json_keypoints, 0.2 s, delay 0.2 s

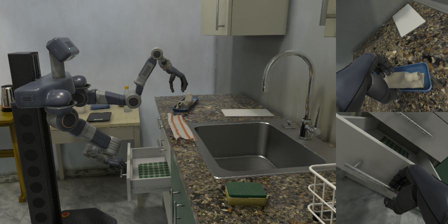R 277 206 514, 26 14 -95, 96 -1 26, 28, tips 15 26 124, 18 70 124, 4 68 124, -12 69 121, -28 71 109. L 637 158 1023, 0 0 -100, -100 1 0, 42, tips 15 -18 125, 21 -75 125, 4 -75 126, -12 -75 121, -28 -78 109. Base. Camera 389 -1378 1334, 12 95 -27, 99 -13 -1
{"right": {"points": [245.9, 189.4, 628.2, 254.0, 206.6, 507.2, 300.8, 206.3, 520.0], "thumb": [14.8, 25.7, 123.9], "index": [18.0, 70.5, 124.4], "middle": [4.4, 67.8, 124.4], "ring": [-12.2, 69.4, 121.2], "little": [-28.2, 70.8, 109.4]}, "left": {"points": [636.6, 158.1, 1143.2, 605.6, 158.0, 1023.2, 667.7, 157.7, 1023.2], "thumb": [14.8, -18.4, 124.6], "index": [20.9, -75.5, 125.2], "middle": [3.8, -75.4, 125.5], "ring": [-12.1, -75.4, 121.2], "little": [-27.7, -77.7, 109.4]}, "base": [0.0, 0.0, 0.000]}

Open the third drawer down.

{"right": {"points": [241.5, 187.2, 645.9, 246.7, 204.4, 524.2, 298.6, 204.1, 538.3], "thumb": [14.8, 23.2, 123.9], "index": [20.1, 71.5, 125.0], "middle": [4.4, 72.5, 124.9], "ring": [-12.2, 72.0, 121.2], "little": [-27.9, 73.8, 109.2]}, "left": {"points": [636.7, 158.2, 1143.1, 605.6, 158.2, 1023.1, 667.8, 157.8, 1023.2], "thumb": [14.9, -18.2, 124.7], "index": [20.9, -75.7, 125.1], "middle": [3.8, -75.5, 125.5], "little": [-27.6, -77.9, 109.4]}, "base": [0.0, 0.0, 0.001]}
